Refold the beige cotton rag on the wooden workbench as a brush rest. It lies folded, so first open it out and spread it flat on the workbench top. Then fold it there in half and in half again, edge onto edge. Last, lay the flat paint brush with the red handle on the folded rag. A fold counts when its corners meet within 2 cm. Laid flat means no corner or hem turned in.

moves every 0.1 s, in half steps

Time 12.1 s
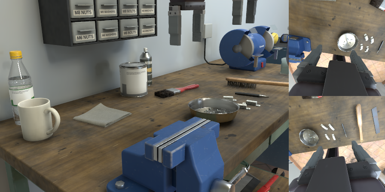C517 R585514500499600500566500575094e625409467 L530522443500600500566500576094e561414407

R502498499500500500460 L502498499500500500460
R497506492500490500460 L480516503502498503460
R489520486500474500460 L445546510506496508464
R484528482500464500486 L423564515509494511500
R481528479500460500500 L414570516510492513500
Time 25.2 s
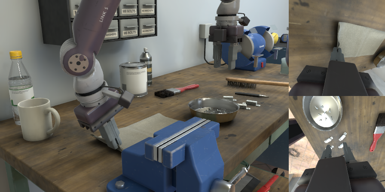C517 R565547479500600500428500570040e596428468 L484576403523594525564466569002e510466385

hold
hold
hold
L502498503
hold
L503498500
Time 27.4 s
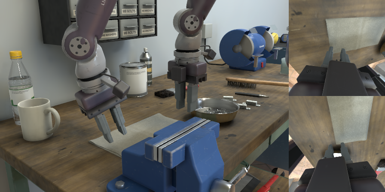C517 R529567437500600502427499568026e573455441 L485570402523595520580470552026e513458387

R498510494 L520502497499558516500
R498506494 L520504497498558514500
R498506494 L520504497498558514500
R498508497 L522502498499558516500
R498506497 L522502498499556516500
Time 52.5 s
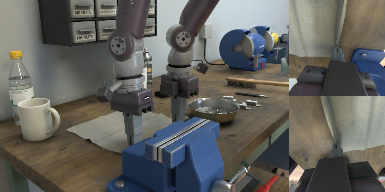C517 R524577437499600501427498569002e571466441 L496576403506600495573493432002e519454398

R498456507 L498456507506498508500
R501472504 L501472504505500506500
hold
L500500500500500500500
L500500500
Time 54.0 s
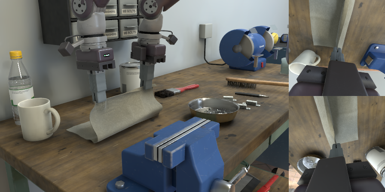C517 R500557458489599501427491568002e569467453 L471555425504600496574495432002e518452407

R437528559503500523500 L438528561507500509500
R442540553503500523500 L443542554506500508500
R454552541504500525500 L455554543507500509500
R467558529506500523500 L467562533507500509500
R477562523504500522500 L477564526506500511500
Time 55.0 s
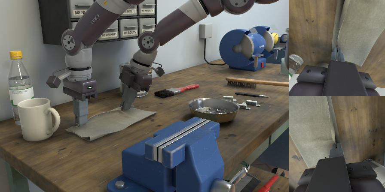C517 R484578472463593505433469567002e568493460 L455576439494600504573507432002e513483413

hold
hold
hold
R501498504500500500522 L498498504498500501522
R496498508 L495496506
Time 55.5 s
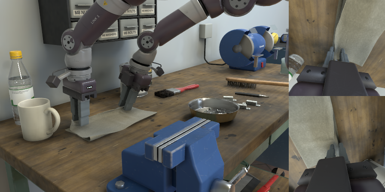C517 R483578472463593505433469567024e568495461 L454576440494600503573507432024e513484413

R495498509 L495496509
R498498507e517560502 L495498509
Re513540500 L498498504
hold
R507498499
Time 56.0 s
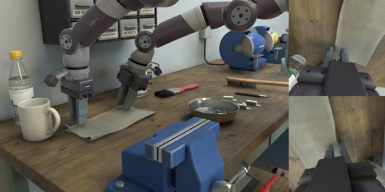C517 R482578473463593505433469567024e570505461 L453576441494600503573507432024e513487414

hold
hold
hold
R499498506501500507500e495468504 L506486498505488504508
R496496511503500513500e488436507 L508476497508474507500
R497496512504500515500 L507472492508462507500
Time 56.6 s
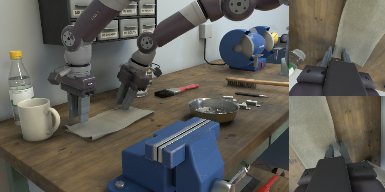C517 R481577475458590507435465567024e568498462 L453573441490599506581512443032e513481413

R495494514504500512500 L509476488508454504500
R496496511503500510500 L509482488507448502500
R496498508502500509500 L509490485507446499500
R496498505 L508492484508444497500
R498498504501500504500 L508494484508444497500
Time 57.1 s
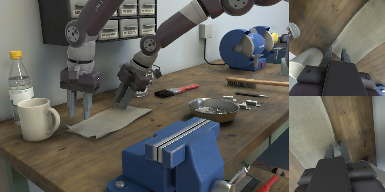C517 R479577477451587508438459566024e568494463 L455570437486599507599514491032e514472411

R498498504501500504500 L506494485508444497500
R498498504501500504500 L508496484509444495500
R498498504501502504500 L508498481509444495500
R501500504501502504500 L507500479509446493500
R502500503 L504502476513446490500
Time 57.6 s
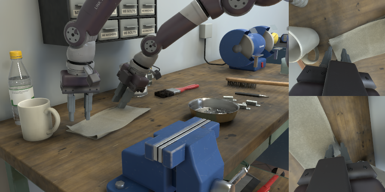C517 R477577478448585509440456567024e568495463 L456570433487599508592509539032e513469408

R501502502 L503506472514446489500
R501504502 L504510469516448488500
L504510469516452488500
L504504482509472493500
L502500496503490498500
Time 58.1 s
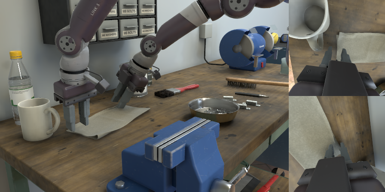C517 R477577479448585509440456567024e568496463 L456573425491598517566493574032e511470401

hold
hold
R513478500500500500524 L506498501501496502500
R525452503499500498500 L507500502501492502500
R551446516491500489500 L510500503500492500500
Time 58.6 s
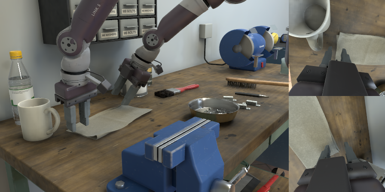C517 R480571480449586508439458567048e568486464 L456573426491598517563493578032e511470401

R577452534482500481500 L510500503500492500500
R590458544479500476500 L507498502500494500500
R594464549476500473500 L507498502500496500500
R592470550476500473500 L504498502500496500500
R592474553479500476500 L504500502498496501500
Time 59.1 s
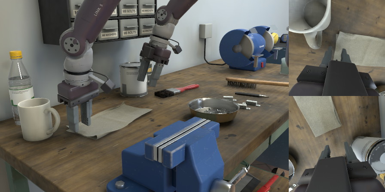C517 R504562493470595491433486573048e574466477 L457574426490598516558492581032e512469402

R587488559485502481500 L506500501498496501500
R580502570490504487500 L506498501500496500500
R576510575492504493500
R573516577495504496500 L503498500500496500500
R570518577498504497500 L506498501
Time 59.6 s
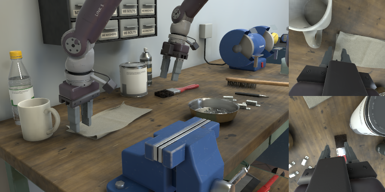C517 R524564513477596484435497576048e582463491 L458574427489598516555493583032e512469402

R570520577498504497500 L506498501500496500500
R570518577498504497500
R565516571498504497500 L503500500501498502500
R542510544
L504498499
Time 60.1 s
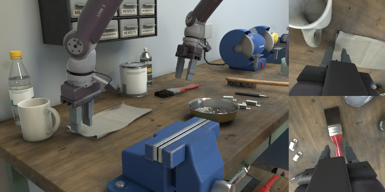C517 R538568529478596482437500578048e590467503 L458574427489598516554493584032e512469403

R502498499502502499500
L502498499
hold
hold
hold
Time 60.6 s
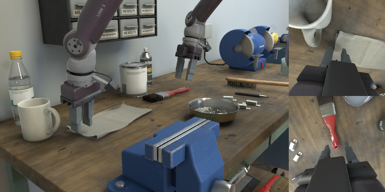C517 R538568529479596483438500578048e590467503 L458574427489598516554492584032e512469403

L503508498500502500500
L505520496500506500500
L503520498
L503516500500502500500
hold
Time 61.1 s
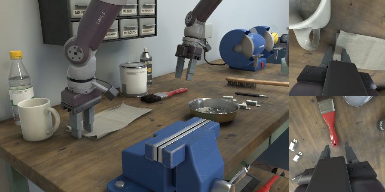C517 R538568529478596483438500578048e590467503 L459578427489598516556493582032e511472403

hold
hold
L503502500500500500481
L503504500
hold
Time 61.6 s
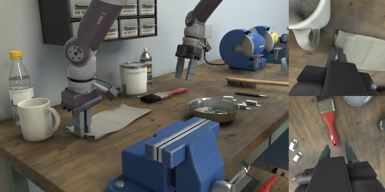C517 R538568529478596483438500578048e590468503 L459578427489598516556493582013e511473403

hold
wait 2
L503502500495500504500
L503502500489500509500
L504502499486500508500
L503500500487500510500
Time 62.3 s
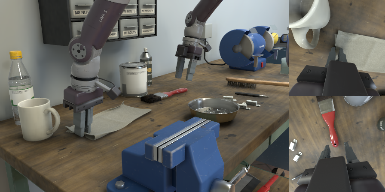C517 R538568529478596483438500578048e590468503 L459578427485598509557501582013e512472405

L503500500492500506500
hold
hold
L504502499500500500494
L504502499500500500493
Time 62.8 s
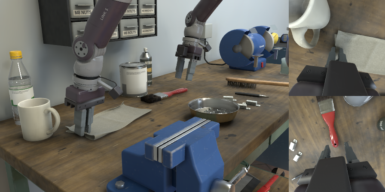C517 R538568529478596483438500578048e590467503 L459578427483598506557505582013e513471407

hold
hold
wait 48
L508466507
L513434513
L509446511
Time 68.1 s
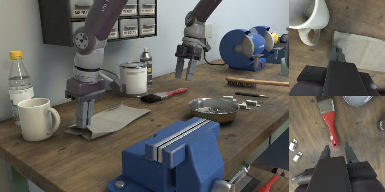C517 R538568529479596483438500578048e590467503 L460572428483598506557505582007e515465407

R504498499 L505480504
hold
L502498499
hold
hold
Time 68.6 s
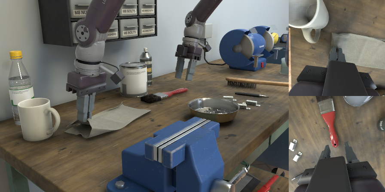C517 R538568529479596483438500578048e590467503 L460569429483598506557505582007e515463407

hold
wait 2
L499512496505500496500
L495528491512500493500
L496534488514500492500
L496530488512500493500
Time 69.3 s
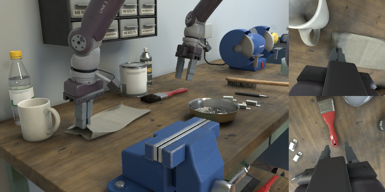C517 R538568529478596483438500578048e590467503 L459574427487598513557497582007e513468404

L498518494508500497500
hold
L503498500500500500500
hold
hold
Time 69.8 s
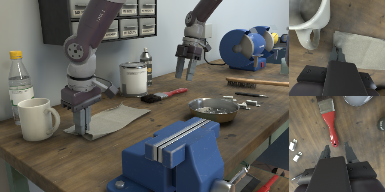C517 R538568529479596483438500578048e590467503 L458577427489598516556493582007e511471403

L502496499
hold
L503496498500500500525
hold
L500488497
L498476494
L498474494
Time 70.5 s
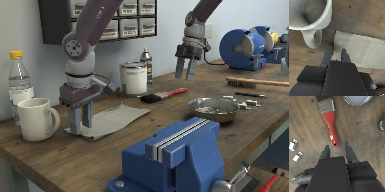C517 R538568529479596483438500578048e590467503 L458575426489598516556493582032e512469402

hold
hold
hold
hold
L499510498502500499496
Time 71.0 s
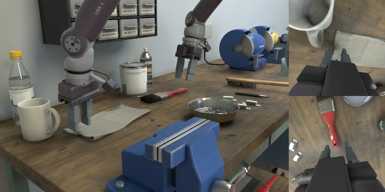C517 R538568529479596483438500578048e590467503 L458573426489598516556493582030e512468402

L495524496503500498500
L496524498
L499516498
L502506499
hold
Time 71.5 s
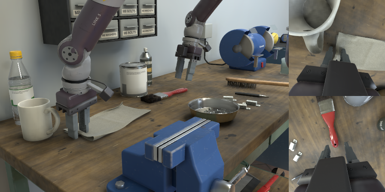C517 R538568529479596483438500578048e590467503 L456578425491598517556491582028e510474401

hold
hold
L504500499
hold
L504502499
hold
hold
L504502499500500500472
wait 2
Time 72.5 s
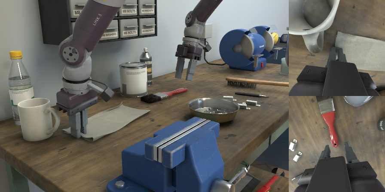C517 R538568529478596483438500578048e590468503 L457578425490598517556492582006e510474401

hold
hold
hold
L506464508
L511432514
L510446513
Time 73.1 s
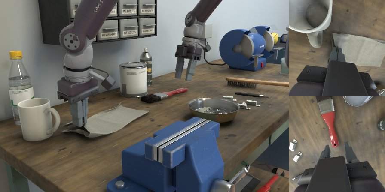C517 R538568529479596483438500578048e590468503 L458570427490598517556492582006e512467402

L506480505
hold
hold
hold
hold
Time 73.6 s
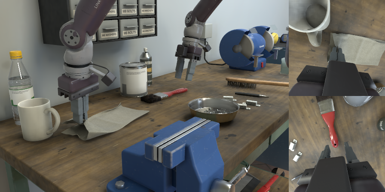C517 R538568529479596483438500578048e590467503 L458569427490598517556491582006e512466402

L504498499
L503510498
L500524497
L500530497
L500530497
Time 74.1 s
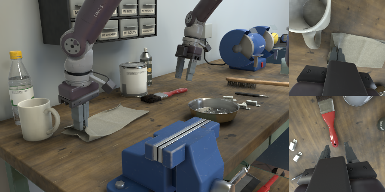C517 R538568529479596483438500578048e590467503 L458575427491598517556491582006e511470402

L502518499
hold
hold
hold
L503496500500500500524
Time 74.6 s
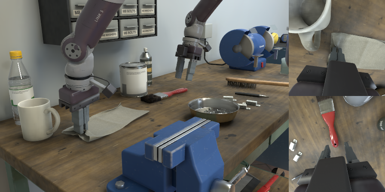C517 R538568529478596483438500578048e590467503 L458577427490598517556491582006e511472402

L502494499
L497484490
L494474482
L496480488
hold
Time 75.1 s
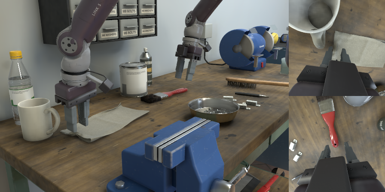C517 R538568529478596483438500578048e590467503 L456573425490598517556491582030e511469401

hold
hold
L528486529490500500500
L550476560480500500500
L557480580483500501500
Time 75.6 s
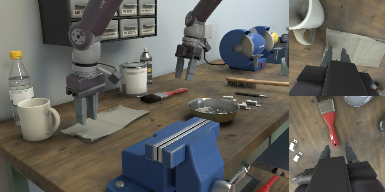C517 R538568529479596483438500578048e590467503 L461571431490599510556497583030e514466407

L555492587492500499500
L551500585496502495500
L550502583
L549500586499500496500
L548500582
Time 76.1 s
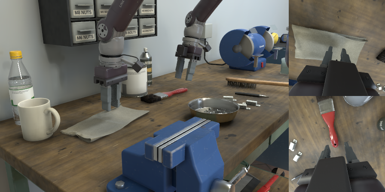C517 R538568529479596483438500578048e590467503 L476571457493600505557500582030e522467423

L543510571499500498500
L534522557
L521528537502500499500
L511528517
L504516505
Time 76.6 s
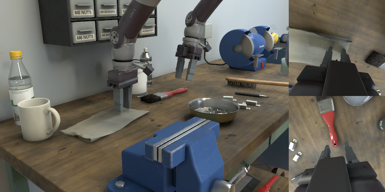C517 R538568529478596483438500578048e590467503 L482577469494600504556500583030e526476431

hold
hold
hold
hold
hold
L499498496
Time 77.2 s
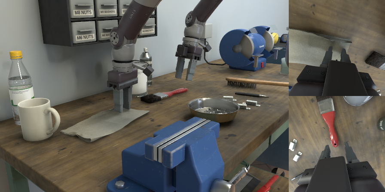C517 R538568529478596483438500578048e590467503 L482577469494600504557500582030e526476431

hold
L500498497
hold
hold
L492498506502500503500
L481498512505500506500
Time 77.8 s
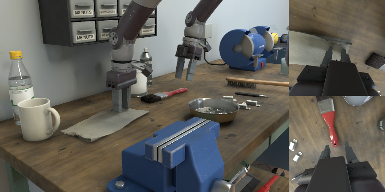C517 R538568529478596483438500578048e590467503 L480577470493600506557500582030e526477431

L480498513505500506500
L481498512505500506500
L483496511
L485496509504500505500
L492498506
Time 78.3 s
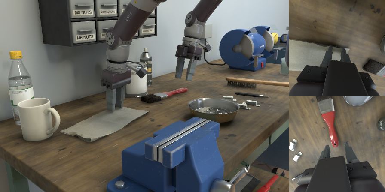C517 R538568529478596483438500578048e590467503 L475577473488599509557499582030e525480431

hold
hold
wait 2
L495498504500500503500
L488500507501500504500
L489504506502500503500
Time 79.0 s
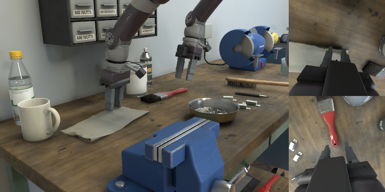C517 R538568529478596483438500578048e590467503 L473577475486599509557500582030e525482431

L494504505
L500502500501500502500
L502500499
L502500499
hold
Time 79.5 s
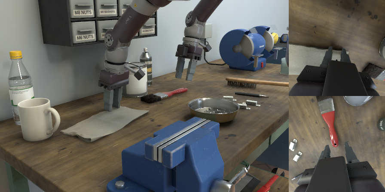C517 R538568529478596483438500578048e590467503 L472578475485598510557500582030e525484431

L502496496500500500510
L499476483502500499500
L496456465
L492460435503502498500
L487474406503504498500
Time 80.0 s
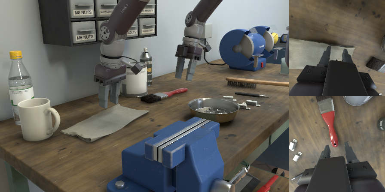C517 R538568529478596483438500578048e590467503 L471572467486598512557498582040e523473427

L483482397503504498500
L480486399503504498500
L477494409503502498500
L472500415
L468506421
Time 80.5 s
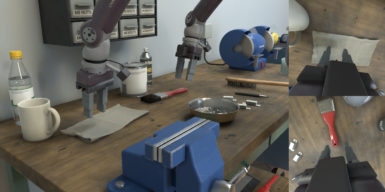C517 R538568529478596483438500578048e590468503 L464570439488598515559494580040e517465411

L466508427
L466510430
L468508433
L482504458
hold
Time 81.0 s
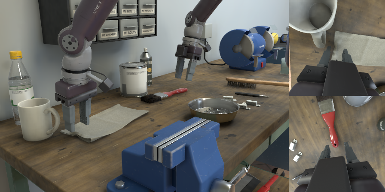C517 R538568529479596483438500578048e590467503 L456572424489598515559494580040e512468401

hold
hold
hold
hold
L503498500
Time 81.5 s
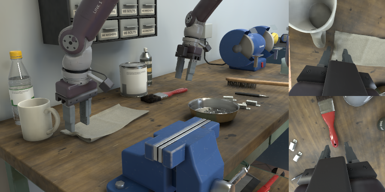C517 R538568529479596483438500578048e590467503 L456572424488598515559495581040e512468401

hold
hold
L504514502
L504528502
L503526500
L504518499
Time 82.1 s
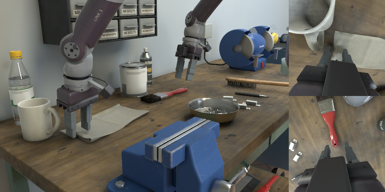C517 R538568529479596483438500578048e590467503 L457577425489598515559495581040e511472402

L503508500
hold
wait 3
L503500500
hold
hold
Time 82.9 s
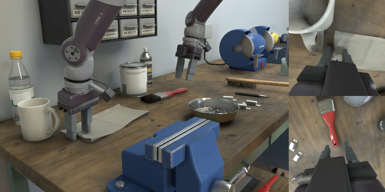C517 R538568529478596483438500578048e590468503 L457578425488598515559495581040e511473402

L503502500502502499497
L503502500502502499496
L503502500500500500497
hold
L503502500502500499497
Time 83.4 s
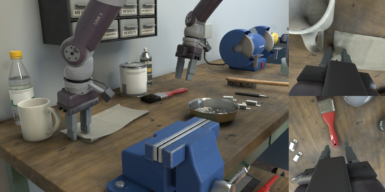C517 R538568529478596483438500578048e590468503 L457578424489598514559495580032e511474402

hold
L503502500500500500497
hold
L504502502502500499497
hold
